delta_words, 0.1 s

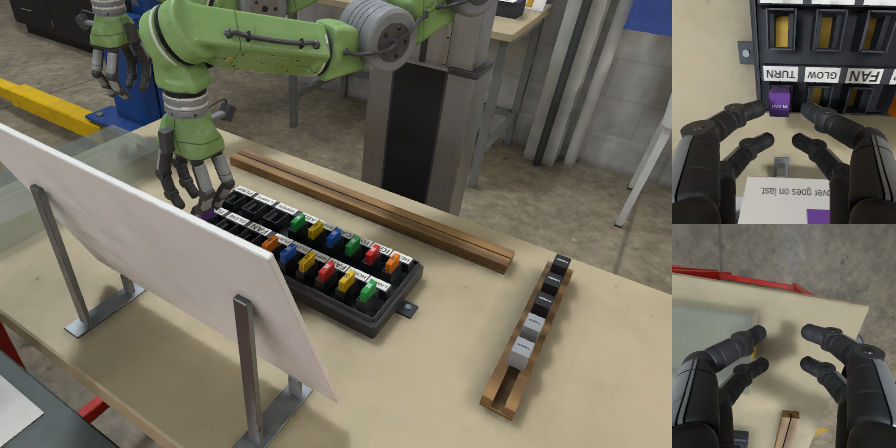R -422 414 1018, 0 100 0, 39 0 92, 32, tips 18 -24 146, 18 24 146, -18 24 146, -18 -24 146. L -199 443 650, -4 100 -1, 84 3 -55, 32, tips 18 23 145, 18 -25 145, -18 -18 146, -18 16 146. Base. Camera 530, 2 59 80, 100 -4 0

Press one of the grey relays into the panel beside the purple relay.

R right 0 tipaway 0 open 1t500500500i500500500m500500500r500500500 L right 32 up 9 near 18 tipaway 0 open 2t500501501i500500501m500495501r500506501 B500500500
